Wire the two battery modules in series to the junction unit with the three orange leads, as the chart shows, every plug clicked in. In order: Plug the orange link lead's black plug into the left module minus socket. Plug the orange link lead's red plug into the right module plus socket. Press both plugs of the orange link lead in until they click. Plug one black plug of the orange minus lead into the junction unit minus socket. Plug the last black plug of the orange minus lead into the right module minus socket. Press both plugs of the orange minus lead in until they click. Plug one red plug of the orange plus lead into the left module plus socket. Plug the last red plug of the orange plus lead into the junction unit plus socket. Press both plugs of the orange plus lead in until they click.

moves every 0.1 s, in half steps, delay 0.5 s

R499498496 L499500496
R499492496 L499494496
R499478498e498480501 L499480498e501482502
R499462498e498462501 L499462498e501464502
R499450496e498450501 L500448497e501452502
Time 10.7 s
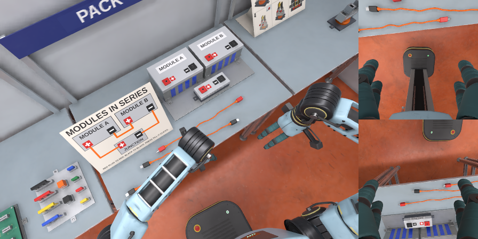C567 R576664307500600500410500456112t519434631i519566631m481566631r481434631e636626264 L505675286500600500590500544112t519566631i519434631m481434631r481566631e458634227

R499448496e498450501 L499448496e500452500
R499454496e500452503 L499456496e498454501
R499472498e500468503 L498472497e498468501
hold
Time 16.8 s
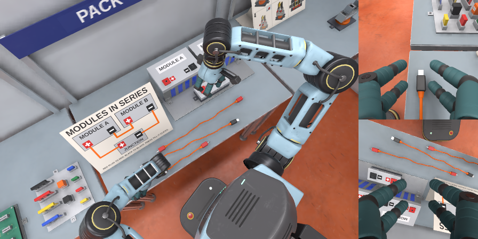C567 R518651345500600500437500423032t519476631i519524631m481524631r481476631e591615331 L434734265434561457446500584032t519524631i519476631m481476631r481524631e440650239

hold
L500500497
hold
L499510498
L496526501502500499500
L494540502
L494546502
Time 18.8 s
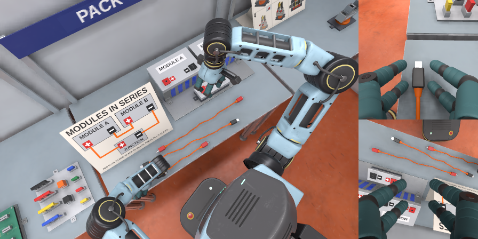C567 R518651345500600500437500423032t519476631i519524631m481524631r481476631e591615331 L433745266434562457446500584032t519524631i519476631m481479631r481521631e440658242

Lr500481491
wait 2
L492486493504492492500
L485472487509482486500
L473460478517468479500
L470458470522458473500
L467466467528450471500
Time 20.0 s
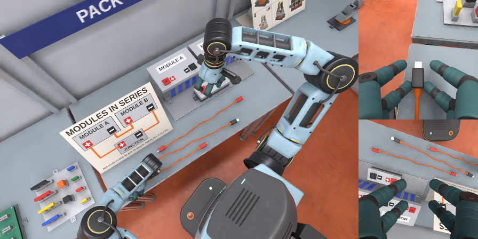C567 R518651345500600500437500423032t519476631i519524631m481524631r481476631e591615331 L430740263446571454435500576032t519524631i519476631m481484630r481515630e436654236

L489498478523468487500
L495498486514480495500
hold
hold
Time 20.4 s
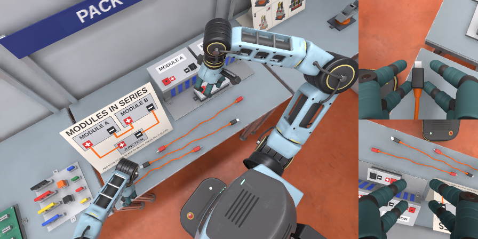C567 R518651345500600500437500423032t519476631i519524631m481524631r481476631e591615331 L426737257475587458414500551033t519524631i519476631m481484630r481515630e429651217

L500498500500500500500
hold
L502500499
R500500500501502504500
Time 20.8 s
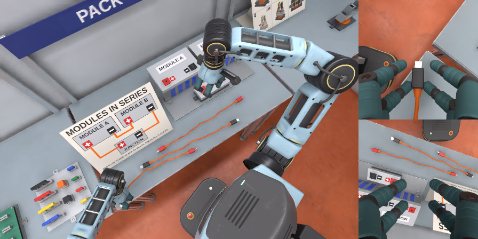C567 R518651345500600500437500423032t519476631i519524631m481524631r481476631e591614331 L424737254488593466406500534033t519524631i519476631m481484630r481515630e427651205

R496500505503504510500
R492500513506510521500
R487500522508516534500 L502498499
R479496529510520550500e552536503
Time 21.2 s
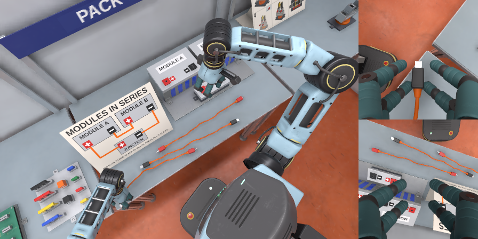C567 R518651345500600500437500423032t519476631i519524631m481524631r481476631e591614331 L424737254488593466406500534033t519524631i519476631m481484630r481515630e427651204

R469490531510522563500e562548503
R457478530510522576500e568564506
R446464521507520588500e568584516
R438452504498514597500e561600524
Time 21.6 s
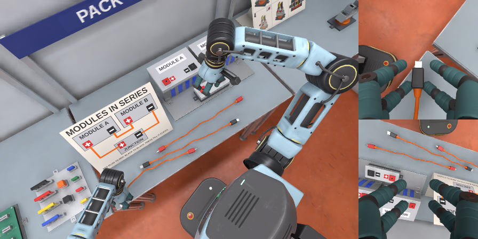C567 R517651347492600502434496425032t519476631i519524631m481524631r481476631e593616331 L424737254488593466406500534033t519524631i519476631m481484630r481515630e427651205

R441452485484508595500e547616535
R453480471463500576500e523634550
R467536460440490543500e495638559
R476596448426478501500e464626565
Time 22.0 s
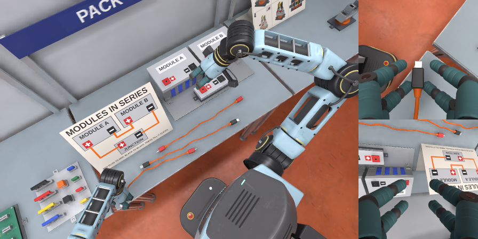C567 R509649353454588511431472434032t519476631i519524631m481524631r481476631e604624332 L424737254488593466406500534033t519524631i519476631m481484630r481515630e427651205

R484636427425462467500e438608564
R494648399433446445500e414602565
R501634379451430442500e404576558
R499608367475416451500e386550554
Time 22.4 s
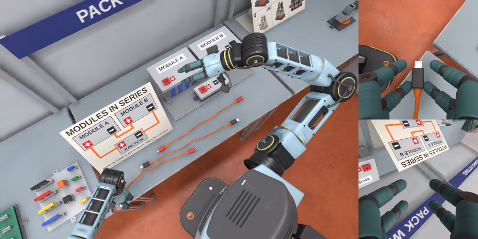C567 R499643351416554503453430445032t519476631i519524631m481524631r481476631e613644338 L424737254488593466406500534033t519524631i519476631m481484630r481515630e427651205

R493580369501406469500e371524548
R488560378523402485500e365496540
R486550395536400498500e366466529
R490546414544404502500e374442516 Le500502500
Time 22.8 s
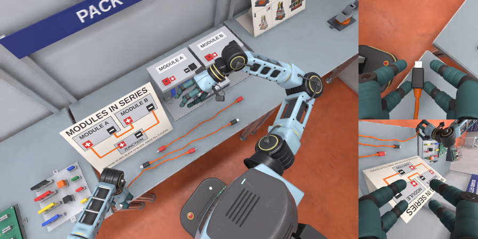C567 R496666336432561458448420468032t519476631i519524631m481524631r481476631e604664349 L424737255488593466406500534033t519524631i519476631m481484630r481515630e427651205

R496544438547412502500e386430502
R504540459547420499500e406420492
R509538478546430495500e418416482
R510532497544440492500e432422477
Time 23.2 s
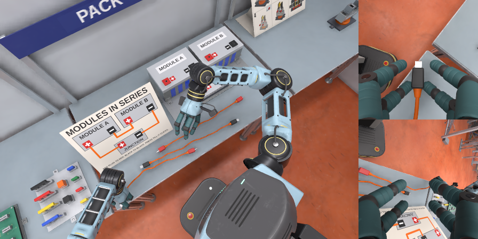C567 R496681313478571434462431439032t519476631i519524631m481524631r481476631e582670358 L424737254488593466406500534033t519524631i519476631m481484630r481515630e427651205

R512526509538450491500e447428473
R509518516534460492500e459438473
R509512516527470492500e469450476
R508508514520480493500e478464481
